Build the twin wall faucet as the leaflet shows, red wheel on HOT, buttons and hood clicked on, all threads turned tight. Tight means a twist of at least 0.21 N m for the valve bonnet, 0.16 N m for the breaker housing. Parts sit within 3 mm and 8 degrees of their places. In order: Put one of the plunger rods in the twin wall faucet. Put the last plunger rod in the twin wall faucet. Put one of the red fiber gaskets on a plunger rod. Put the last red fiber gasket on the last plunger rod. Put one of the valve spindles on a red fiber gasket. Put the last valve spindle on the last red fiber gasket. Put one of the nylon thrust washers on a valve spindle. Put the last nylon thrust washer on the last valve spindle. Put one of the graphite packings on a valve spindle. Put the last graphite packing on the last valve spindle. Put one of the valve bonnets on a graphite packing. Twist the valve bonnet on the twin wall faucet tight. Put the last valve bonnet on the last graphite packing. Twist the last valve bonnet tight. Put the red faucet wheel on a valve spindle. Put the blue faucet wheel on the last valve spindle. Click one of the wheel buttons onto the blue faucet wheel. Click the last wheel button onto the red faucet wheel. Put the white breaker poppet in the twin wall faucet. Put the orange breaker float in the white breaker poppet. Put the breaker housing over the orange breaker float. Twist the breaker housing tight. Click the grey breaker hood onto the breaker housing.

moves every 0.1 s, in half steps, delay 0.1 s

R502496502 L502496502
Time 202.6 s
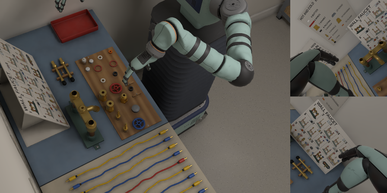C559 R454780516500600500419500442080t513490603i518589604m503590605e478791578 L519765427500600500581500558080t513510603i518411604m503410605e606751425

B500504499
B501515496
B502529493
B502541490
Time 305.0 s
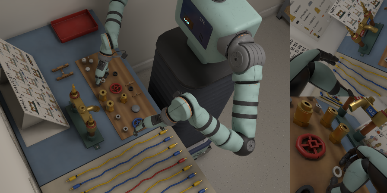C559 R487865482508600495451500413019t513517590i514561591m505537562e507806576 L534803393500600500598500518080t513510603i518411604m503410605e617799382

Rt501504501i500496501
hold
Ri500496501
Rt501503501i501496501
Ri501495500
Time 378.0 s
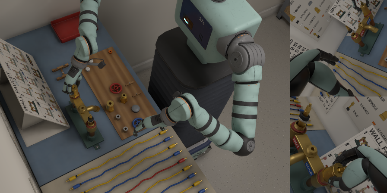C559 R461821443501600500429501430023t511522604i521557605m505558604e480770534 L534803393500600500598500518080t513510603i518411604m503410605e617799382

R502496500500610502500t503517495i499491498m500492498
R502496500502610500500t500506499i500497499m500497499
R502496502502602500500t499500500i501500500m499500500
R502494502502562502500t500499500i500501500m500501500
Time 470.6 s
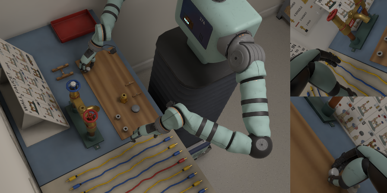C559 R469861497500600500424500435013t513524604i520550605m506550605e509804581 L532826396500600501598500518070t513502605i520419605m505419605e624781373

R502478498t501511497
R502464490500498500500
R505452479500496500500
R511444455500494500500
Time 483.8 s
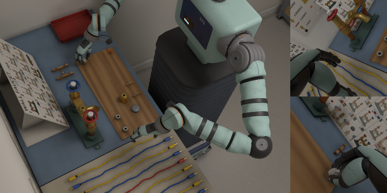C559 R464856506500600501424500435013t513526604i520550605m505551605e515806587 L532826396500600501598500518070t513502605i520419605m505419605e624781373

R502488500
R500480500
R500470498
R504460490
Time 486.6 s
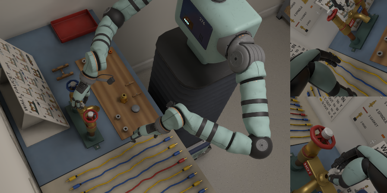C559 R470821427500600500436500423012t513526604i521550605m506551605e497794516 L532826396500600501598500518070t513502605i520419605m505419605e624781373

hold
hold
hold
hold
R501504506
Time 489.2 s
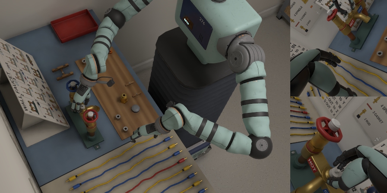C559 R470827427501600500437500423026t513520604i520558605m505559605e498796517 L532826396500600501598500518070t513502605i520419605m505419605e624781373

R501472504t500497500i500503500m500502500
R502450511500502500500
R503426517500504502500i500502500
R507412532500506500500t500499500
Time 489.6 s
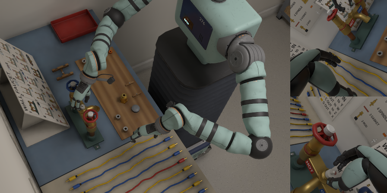C559 R470821428501600500436500423029t513518604i520561606m505560605e496795517 L532826396500600501598500518070t513502605i520419605m505419605e624781373

R513414549500508500500
R519450572500510500500e485504542
R524492593502510500500
R523522599502510500500
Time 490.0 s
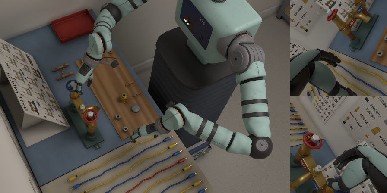C559 R473805438500600499432499427031t513517604i520561606m505561605e493793523 L532826396500600501598500518070t513502605i520419605m505419605e624781373

R523542597502510498500
R523550595502508498500
R523550595502508498500
R525552595502510498500
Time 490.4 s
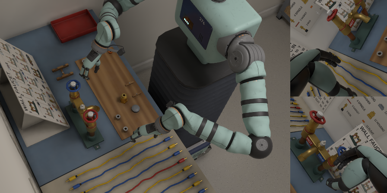C559 R478813459500600499427499432031t513517604i520561606m505561605e496803542 L532826396500600501598500518070t513502605i520419605m505419605e624781373

R525552595502510498500
R525550595502508498500
R523550595502508500500
R523552595502508500500
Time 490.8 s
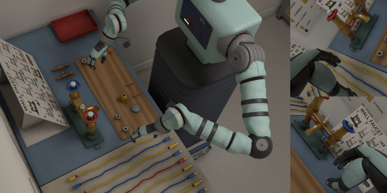C559 R483824479500600499423500437031t513517604i520561606m505561605e504809563 L532826396500600501598500518070t513502605i520419605m505419605e624781373

R523552595500508500500
R526550593500508500500
R526550593502508500500
R524550593502508498500
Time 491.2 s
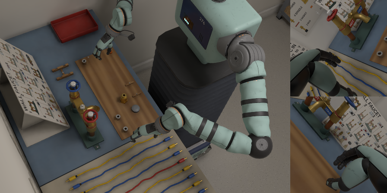C559 R488836500500600499419499442031t513517604i520561606m505561605e518809586 L532826396500600501598500518070t513502605i520419605m505419605e624781373

R523550587500510498500
R520552576502508500500
R517550561502506502500
R512538538500504500500
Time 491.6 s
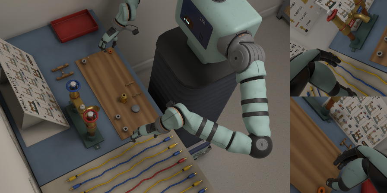C559 R492848519500600500415500447031t513517604i520561606m505561605e532801603 L532826396500600501598500518070t513502605i520419605m505419605e624782373

R507524519500504500500
R503512509
hold
hold
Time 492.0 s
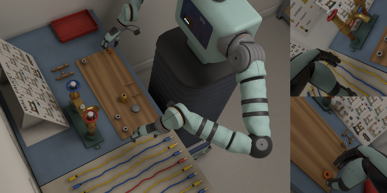C559 R494854525500600500414500449031t513517604i520561606m505561605e538800606 L532826396500600501598500518070t513502605i520419605m505419605e624782373

hold
hold
hold
R500496498
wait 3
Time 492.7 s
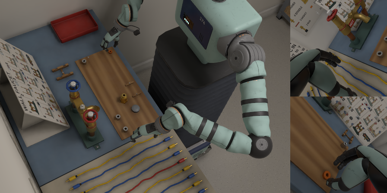C559 R494854524500600500414500449031t513517604i520561606m505561605e537800606 L532826396500600501598500518070t513502605i520419605m505419605e624782373

R502506500
R502516500
R500522500
R500524500
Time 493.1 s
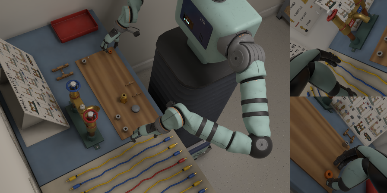C559 R494857524500600500414500449031t513517604i520561606m505561605e538801606 L532826396500600501598500518070t513502605i520419605m505419605e624782373

R502520502
R502514500
R502506500
hold
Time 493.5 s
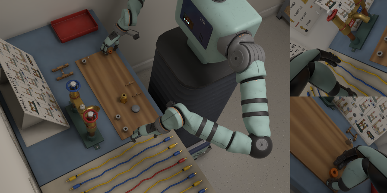C559 R493861524500600500414500449031t512517604i520561605m505561605e539803605 L532826396500600501598500518070t513502605i520419605m505419605e624782373

Rt500503500i500497500m500497500
Rt500505500i500495500m500495500
Ri500494500
Rt500505500i500494500m500495500
Rt500504500i500494500m500495500
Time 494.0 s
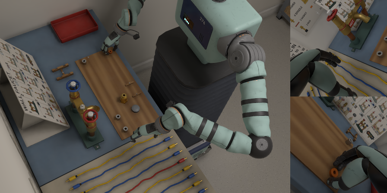C559 R494861524500600500414500449024t512520604i520558606m505557605e539803605 L532826396500600501598500518070t513502605i520419605m505419605e624782373

Rt500504500i500493499m500495500
Rt500504500i500492499m500495500
Rt500504500i500493499m500495500
Rt500501500i500499500m500499500
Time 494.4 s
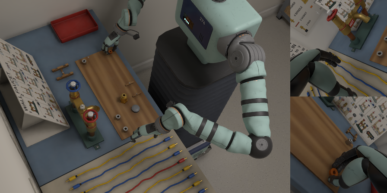C559 R494861524500600500414500449014t513524604i520551605m505552605e539803605 L532826396500600501598500518070t513502605i520419605m505419605e624782373

Rt501504498i499499499m500498498
Rt501509497i499497498m500496497
Rt501511497i499495498m500495498
hold
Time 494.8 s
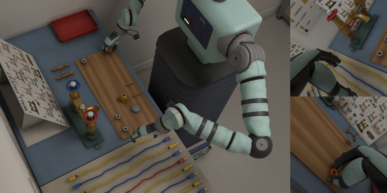C559 R494861524500600500414500449013t513525604i520551605m505551605e539803605 L532826396500600501598500518070t513502605i520419605m505419605e624782373

R500490500
R498478498
R498464489498498500500m500495498
R496452473498496500500
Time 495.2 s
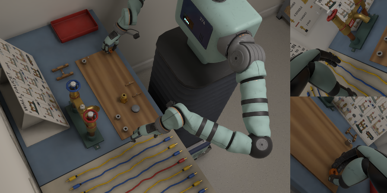C559 R493859524500600500414500449012t513526604i520550605m505551605e539803605 L532826396500600501598500518070t513502605i520419605m505419605e624782373

R492448446500494500500
R488448421500492500500e443534440
R486452409500490500500
R487456403500490500500
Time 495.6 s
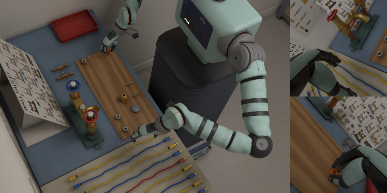C559 R492849513500600500416500445012t513526604i520550605m505551605e530807597 L532826396500600500598500518070t513502605i520419605m505419605e624782373

R487458403500490500500
R487456403500490500500
R487456403500490500500
R489456403498490500500
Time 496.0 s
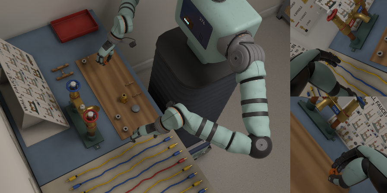C559 R488840491500600500421500439012t513526604i520550605m505551605e518815576 L532826396500600501598500518070t513502605i520419605m505419605e624782373

R489456405498490500500
R487456405500492500500
R487458405500492500500
R487458405498490502500
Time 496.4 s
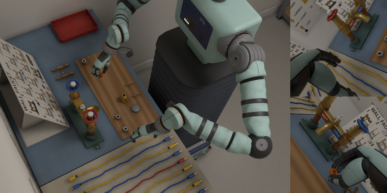C559 R486831469501600501425501434012t513526604i520550605m505551605e509815553 L532826396500600501598500518070t513502605i520419605m505419605e624781373

R487456405498490502500
R486458407498490502500
R478462407498490500500
R468468410498490500500
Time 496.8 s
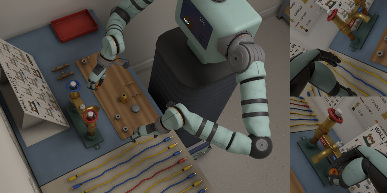C559 R483822447500600501430501428012t513526604i520550605m505551605e503808531 L532826396500600501598500518070t513502605i520419605m505419605e624781373

R457482424498492502500
R450494445496494501500
R458500469496496501500
R472502487498496502500
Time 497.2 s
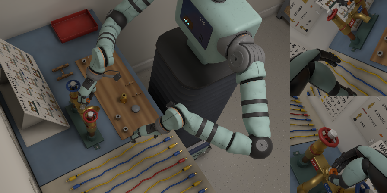C559 R474819429501600501435501424012t513526604i520550605m505551605e499797517 L532826396500600501598500518070t513502605i520419605m505419605e624781373

R484500497
hold
hold
hold
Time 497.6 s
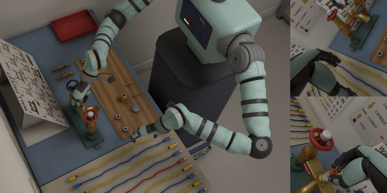C559 R470819427500600501437501423012t513526604i520550605m505551605e498795515 L532826396500600501598500518070t513502605i520419605m505419605e624781373

hold
hold
R501498506
hold
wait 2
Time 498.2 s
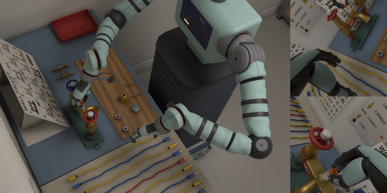C559 R470819427500600500437500423012t513526604i520550605m505551605e498795515 L532826396500600501598500518070t513502605i520419605m505419605e624781373

R502500502500500502500
R502502502501500504500
R502502502503500507500
R502504502503500509500
R502508502i499496499m499494497
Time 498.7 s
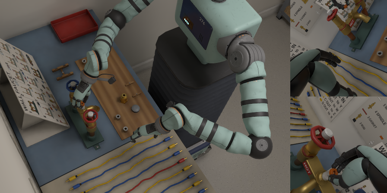C559 R470820427497600501437499423012t513526604i520550605m505551605e498796515 L532826396500600501598500518070t513502605i520419605m505419605e624781373

R502512502
R501514504
R502510502
R500504502
